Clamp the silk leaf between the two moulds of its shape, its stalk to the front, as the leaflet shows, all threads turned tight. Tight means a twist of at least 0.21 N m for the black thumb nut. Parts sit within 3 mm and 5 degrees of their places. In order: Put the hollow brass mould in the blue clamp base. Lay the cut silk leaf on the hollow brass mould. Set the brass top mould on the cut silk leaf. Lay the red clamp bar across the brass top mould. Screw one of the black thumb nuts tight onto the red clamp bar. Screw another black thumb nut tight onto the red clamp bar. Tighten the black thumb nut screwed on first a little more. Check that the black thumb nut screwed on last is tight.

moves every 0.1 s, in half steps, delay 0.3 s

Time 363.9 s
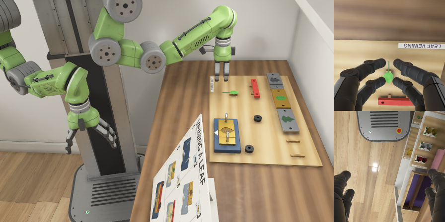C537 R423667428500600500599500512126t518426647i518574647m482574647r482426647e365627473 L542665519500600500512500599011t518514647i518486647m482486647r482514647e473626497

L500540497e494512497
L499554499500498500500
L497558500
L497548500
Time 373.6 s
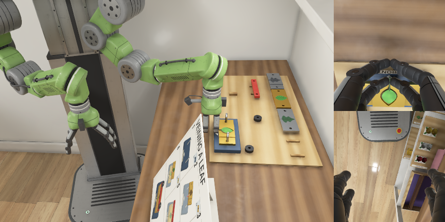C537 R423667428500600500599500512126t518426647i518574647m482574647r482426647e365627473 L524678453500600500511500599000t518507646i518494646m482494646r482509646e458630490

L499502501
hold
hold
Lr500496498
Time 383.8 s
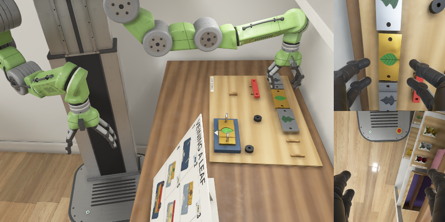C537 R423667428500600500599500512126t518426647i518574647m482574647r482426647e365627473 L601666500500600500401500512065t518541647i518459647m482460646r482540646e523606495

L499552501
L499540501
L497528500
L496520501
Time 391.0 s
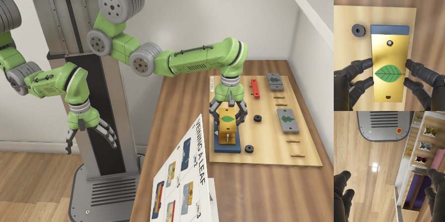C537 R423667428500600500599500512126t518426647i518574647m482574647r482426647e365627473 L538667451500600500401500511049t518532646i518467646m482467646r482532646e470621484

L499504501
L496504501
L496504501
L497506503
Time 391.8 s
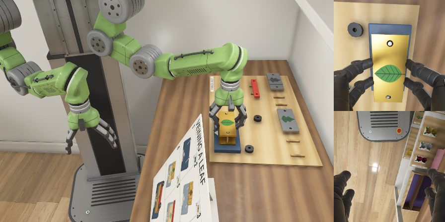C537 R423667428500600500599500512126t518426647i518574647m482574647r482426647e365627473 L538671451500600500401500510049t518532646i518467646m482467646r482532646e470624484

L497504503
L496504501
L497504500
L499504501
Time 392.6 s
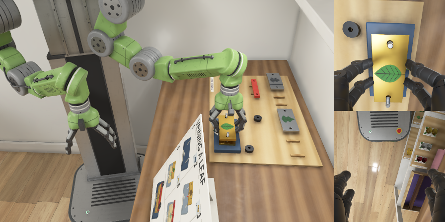C537 R423667428500600500599500512126t518426647i518574647m482574647r482426647e365627473 L538676451500600500401500510049t518532646i518467646m482467646r482532646e470626484

hold
hold
L499502501t500488497i500518496m500518496r500483496
Lt500500501i500501500m500501500r500499500
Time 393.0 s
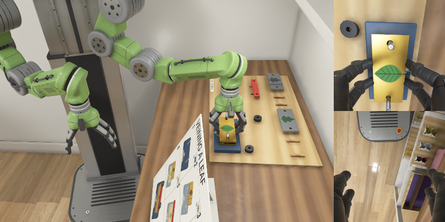C537 R423667428500600500599500512126t518426647i518574647m482574647r482426647e365627473 L538677451500600500401500510049t518532646i518467646m482467646r482532646e470627485

L496500501t500501500i500499500m500499500r500501500
L496496501t500501500i500499500m500499500r500501500
L499486501t500502499i500499500m500499500r500502500
L499476501t500503500i500498500m500498500r500502500
L496480501t500506500i500494500m500494500r500507500
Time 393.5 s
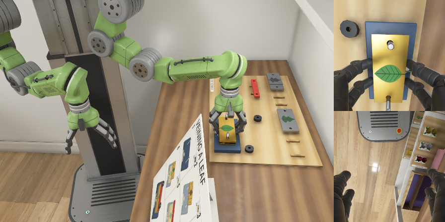C537 R423667428500600500599500512126t518426647i518574647m482574647r482426647e365627473 L538677451500600500401500510053t518534647i518465647m482465646r482534647e470627485

L496490501i500495500m500495500r500506500
Lm500497500
hold
L499496501t500497500i500503500m500503500r500497500e501506499
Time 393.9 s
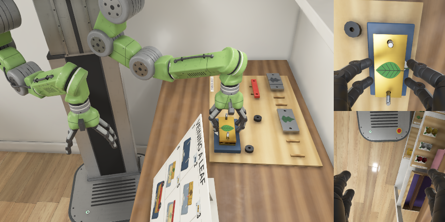C537 R423667428500600500599500512126t518426647i518574647m482574647r482426647e365627473 L538674451500600500401500510059t518538647i518462647m482462647r482537647e470625484

L500476503t500491500i500509500m500509500r500491500e506500497
L503454508t500488500i500512500m500512500r500488500e508492497
L520446539t500488500i500512500m500512500r500488500e518490501
L539454572t500497499i500505499m500505499r500495499e528490505
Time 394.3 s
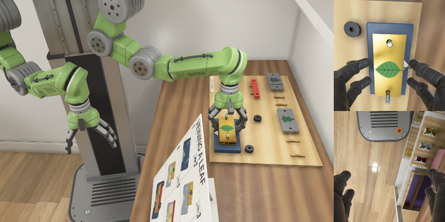C537 R423667428500600500599500512126t518426647i518574647m482574647r482426647e365627473 L538674451500600500401500510065t518540647i518460647m482460647r482541647e470625484

Re500498500 L553474597t500489497i500516496m500516496r500484496e535496512
L561494607t500498500i500503500m500503500r500497500e540496517
L562502611t500493499i500510498m500510498r500490498
L561504612t500503502i500496502m500496502r500504502
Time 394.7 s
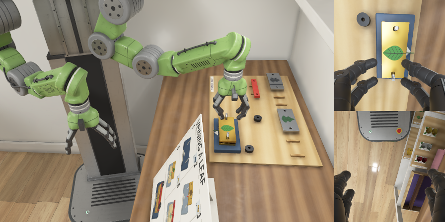C537 R423667428500600500599500512126t518426647i518574647m482574647r482426647e365627473 L544663462500600499401500510039t518528646i518473646m482473646r482528646e476624486

L561502612t500502501
L562502611503502497500
L562502611
L561504610
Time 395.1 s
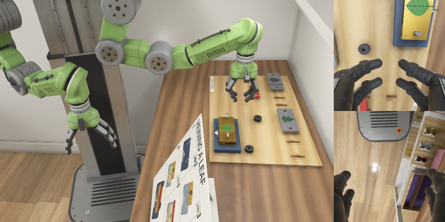C537 R423667428500600500599500512126t518426647i518574647m482574647r482426647e365627473 L557664483499600499401499510026t518522646i518480645m482480645r482520645e484623489

L559504605
L552502596
L540500573
L527500549
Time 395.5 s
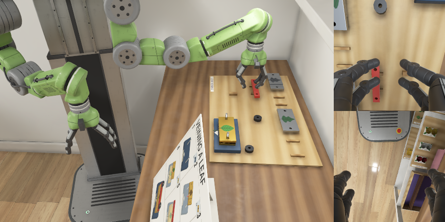C537 R423667428500600500599500512126t518426647i518574647m482574647r482426647e365627473 L571665506499600500401499511033t518525647i518476647m482476647r482525647e497622497

L513498524
hold
hold
hold
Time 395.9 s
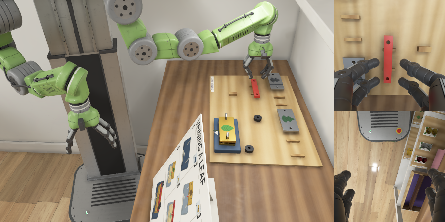C537 R423667428500600500599500512126t518426647i518574647m482574647r482426647e365627473 L580666522499600499401499511033t518525647i518475647m482476647r482525647e508619504

hold
hold
L499500499
hold
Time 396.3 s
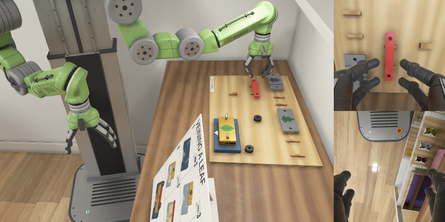C537 R423667428500600500599500512126t518426647i518574647m482574647r482426647e365627473 L581666523500600500401500511033t518525647i518475647m482476647r482525647e508619505

hold
hold
L497514500
L497530500
L497546500
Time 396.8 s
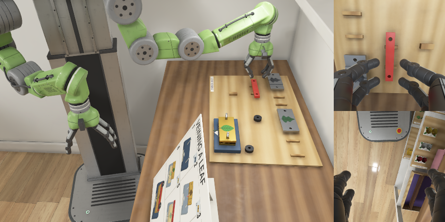C537 R423667428500600500599500512126t518426647i518574647m482574647r482426647e365627473 L581666523500600500401500511033t518525647i518475647m482476647r482525647e508619505

L497552500
L497550500
L499540501
L499528501
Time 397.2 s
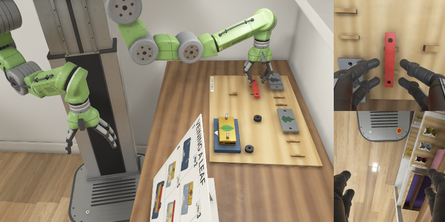C537 R423667428500600500599500512126t518426647i518574647m482574647r482426647e365627473 L581675523500600500401500511033t518525647i518475647m482476647r482525647e507623504

L497518500
L497510500
hold
hold
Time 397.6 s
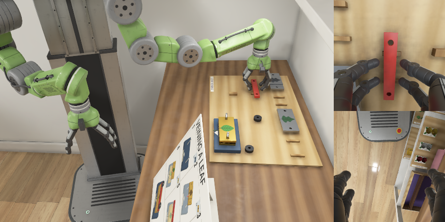C537 R423667428500600500599500512126t518426647i518574647m482574647r482426647e365627473 L581682523500600500401500511033t518525647i518475647m482476647r482525647e506626504

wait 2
Lt500497500i500503500m500503500r500497500
Lt500495500i500505500m500505500r500495500
Lt500495500i500505500m500505500r500495500
Lt500495500i500505500m500505500r500495500
Lt500495500i500505500m500505500r500495500
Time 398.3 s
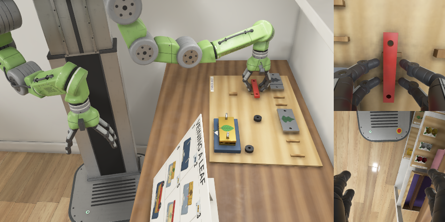C537 R423667428500600500599500512126t518426647i518574647m482574647r482426647e365627473 L581683523500600500401500511030t518523647i518477647m482477647r482523647e506627504

Lt500495500i500505500m500505500r500495500
Lt500501500i500502500m500501500r500498500
Lt500494497i500510496m500509496r500491496
Lt500487494i500519492m500519492r500482492
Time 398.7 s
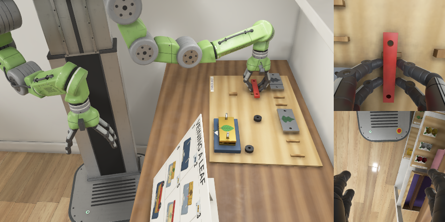C537 R423667428500600500599500512126t518426647i518574647m482574647r482426647e365627473 L581683523500600500401500511019t518518647i518482647m482482647r482518647e506627504

Lt500482492i500525488m500525488r500476488
Lm500524489r500476489
hold
hold
hold
L497496500
L497494500
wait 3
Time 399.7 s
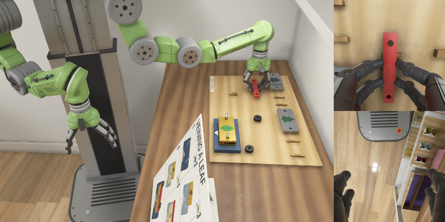C537 R423667428500600500599500512126t518426647i518574647m482574647r482426647e365627473 L581683523500600500401500511016t518516646i518484646m482484646r482516646e506627504

L499474501
L497448500
L493422493
L484410479
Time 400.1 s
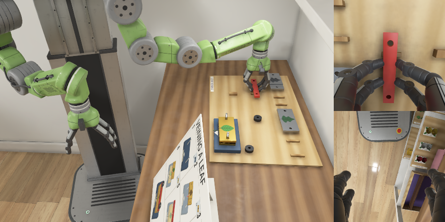C537 R423667428500600500599500512126t518426647i518574647m482574647r482426647e365627473 L581682523500600500401500511016t518516646i518484646m482484646r482516646e506627504

L468428447
L450464414
L439488396e446510455
L438498392e443514458
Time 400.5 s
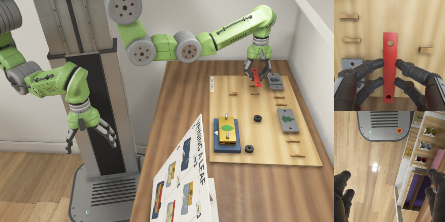C537 R423667428500600500599500512126t518426647i518574647m482574647r482426647e365627473 L579666520501600501401501511016t518516646i518484646m482484646r482516646e505621503

L438504392
L438504395
L438504395
L438504395
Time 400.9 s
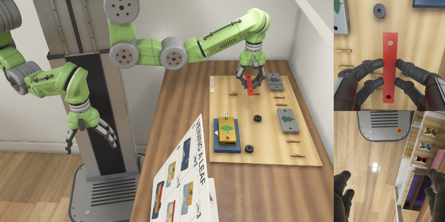C537 R423667428500600500599500512126t518426647i518574647m482574647r482426647e365627473 L566664498501600501401501511016t518516646i518484646m482484646r482516646e493622494

L437504393
L438504395e460502481
Re500500500 L441502400e472512483
L445502410e477508486
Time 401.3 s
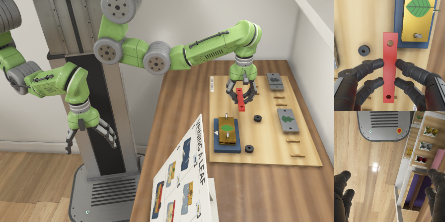C537 R423667428500600500599500512126t518426647i518574647m482574647r482426647e365627473 L553665475501600501401501511016t518516646i518484646m482484646r482516646e480623488

L458502431e484500490
L471500455e491496494
L484500476
hold
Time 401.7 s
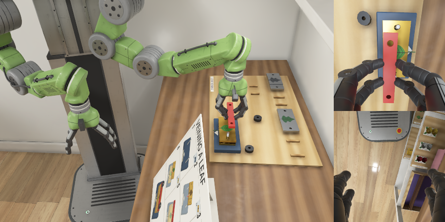C537 R423667428500600500599500512126t518426647i518574647m482574647r482426647e365627473 L541666455501600501401501511016t518516646i518484646m482484646r482516646e473624484

hold
hold
hold
hold
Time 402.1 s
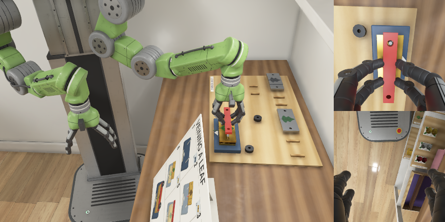C537 R423667428500600500599500512126t518426647i518574647m482574647r482426647e365627473 L538666451500600501401500511016t518516646i518484646m482484646r482516646e472624483

hold
L497498503
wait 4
L497498503
L497502503
L497506503
L497506503
L497506503
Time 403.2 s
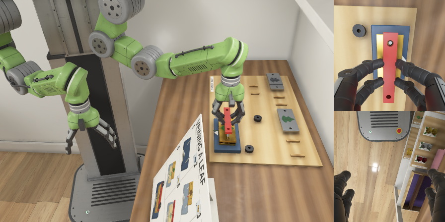C537 R423667428500600500599500512126t518426647i518574647m482574647r482426647e365627473 L538666451500600500401500511016t518516646i518484646m482484646r482516646e471624484

L499508501
L499508501
L499506501
L497508503
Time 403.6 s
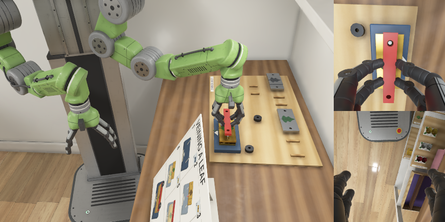C537 R423667428500600500599500512126t518426647i518574647m482574647r482426647e365627473 L538668451500600500401500511016t518516646i518484646m482484646r482516646e471625484

L497508500
L497506500
L499506501
L497508503
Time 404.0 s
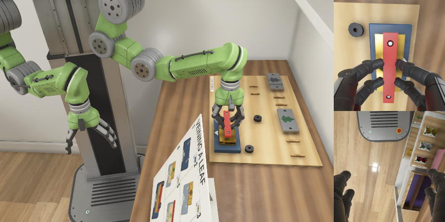C537 R423667428500600500599500512126t518426647i518574647m482574647r482426647e365627473 L538671451500600500401500511016t518516646i518484646m482484646r482516646e471627484

L499508501
L499506501
L499504501
L496502501
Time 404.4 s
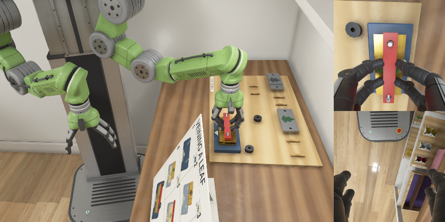C537 R423667428500600500599500512126t518426647i518574647m482574647r482426647e365627473 L538673451500600501401500511016t518516646i518484646m482484646r482516646e471628484

hold
hold
hold
L499498501500500500500
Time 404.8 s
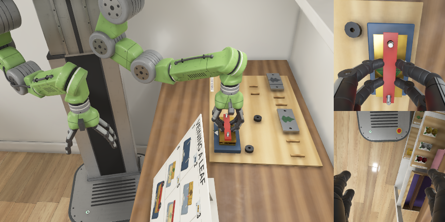C537 R423667428500600500599500512126t518426647i518574647m482574647r482426647e365627473 L538674451500600500401500511016t518516646i518484646m482484646r482516646e470629484

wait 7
Lt500489496i500517493m500517493r500484494
Lt500497499i500505499m500505499r500495499
Lt500501500i500499500m500499500r500501500
Lt500501500i500499500m500499500r500501500
Lt500501500i500498500m500498500r500502500
Lt500502500i500498500m500498500r500502500
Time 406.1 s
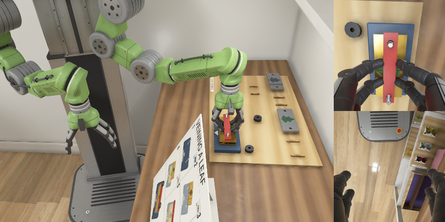C537 R423667428500600500599500512126t518426647i518574647m482574647r482426647e365627473 L538674451500600500401500511018t518517646i518484646m482483646r482517646e470629484

Lt500506500i500493500m500494500r500506500
Lt500507500i500492500m500493500r500507500
Lt500505500m500495500
Li500495500r500504500
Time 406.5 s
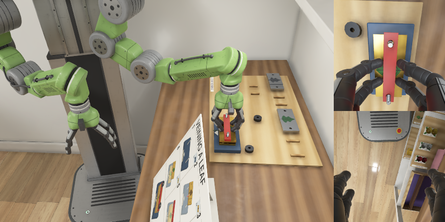C537 R423667428500600500599500512126t518426647i518574647m482574647r482426647e365627473 L538674451500600500401500511024t518521646i518480646m482480646r482520646e470628484

Lt500499500r500503500
Lt500499500
hold
Lt500499500i500501500m500502500r500499500
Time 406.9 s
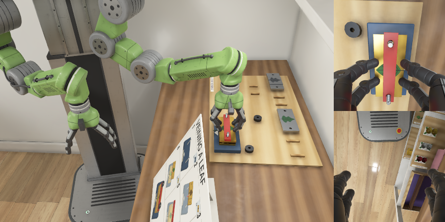C537 R423667428500600500599500512126t518426647i518574647m482574647r482426647e365627473 L538674451500600500401500511036t518525646i518473646m482475646r482526646e470628484

Lt500495498i500508498m500509498r500492498
L499494501t500490497i500515496m500514496r500485496
L499478501t500502501i500500501m500497501r500500501
L503460506500496500500i500495502m500492502
L511462511500488500500r500508502
L510482510
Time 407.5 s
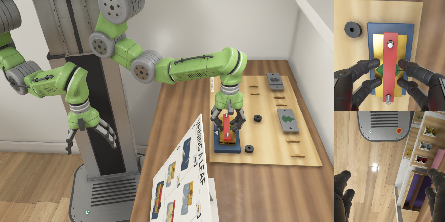C537 R423667428500600500599500512126t518426647i518574647m482574647r482426647e365627473 L538674451500600500401500511024t518520645i518480645m482482645r482519644e470628484

Lm500499500
hold
L499498501t500498500i500501500m500502500r500499500
L507486507500492500500t500495500i500505500m500505500r500496500
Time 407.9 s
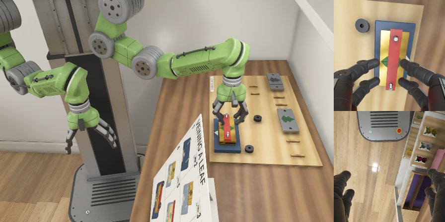C537 R423667428500600500599500512126t518426647i518574647m482574647r482426647e365627473 L540668453500600500400500506033t518525647i518475646m482475647r482525646e472624484

L517474514500482500500t500495500m500505500e517488497
L537476528500466500500i500504500r500496500e531490497
L560486542500448500500t500496499i500505499m500505499r500495499e547490498
L573496549499438499500t500499500i500501500m500501500r500498500
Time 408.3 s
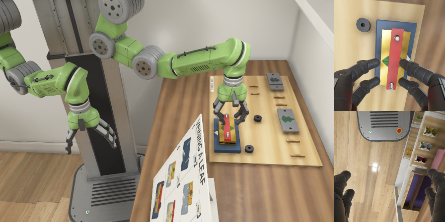C537 R423667428500600500599500512126t518426647i518574647m482574647r482426647e365627473 L541667453500600501400500503030t518523647i518476647m482477647r482524646e473624483

L576502551499434499500
L574504550501434499500t500501500
L570504549501440499500t500501500
L556504540500456497500
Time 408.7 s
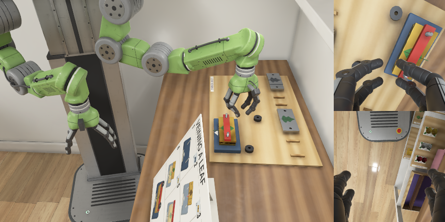C537 R423667428500600500599500512126t518426647i518574647m482574647r482426647e365627473 L553664460499600500405499469020t518518646i518482646m482482646r482519646e482621483

L541502529500472497500
L523500517500486497500
hold
hold
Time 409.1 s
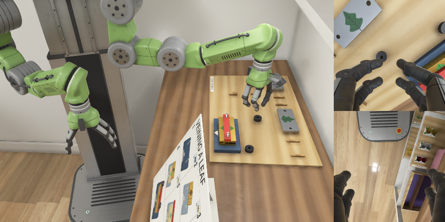C537 R423667428500600500599500512126t518426647i518574647m482574647r482426647e365627473 L568665470499600500426499432022t518519647i518481646m482481647r482520646e494617484

hold
L497514500
L497532500
L497550500
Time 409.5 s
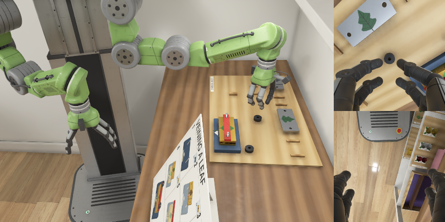C537 R423667428500600500599500512126t518426647i518574647m482574647r482426647e365627473 L571666472499600500431499428022t518519647i518481646m482481647r482520646e497617485

L499558501
L499556501
L497544503
L496532501
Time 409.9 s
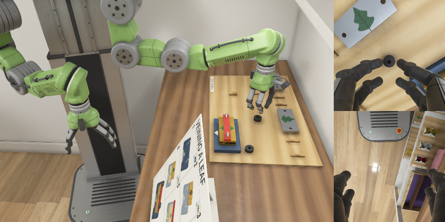C537 R423667428500600500599500512126t518426647i518574647m482574647r482426647e365627473 L571672472499600500431499428022t518519647i518481646m482481647r482520646e496620485

L497520500
L499510501
hold
hold
